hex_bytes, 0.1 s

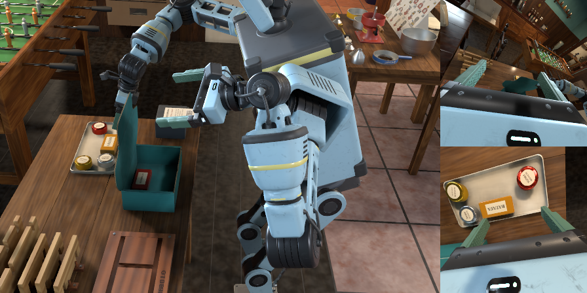R -321 899 1402, -31 95 0, -1 0 100, 110. L -78 485 829, -90 31 31, 20 -34 92, 110. Base. Camera 1002, 3 59 81, 100 -4 0

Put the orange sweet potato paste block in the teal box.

7EF76F87780080080000A800800800800800800000800800800
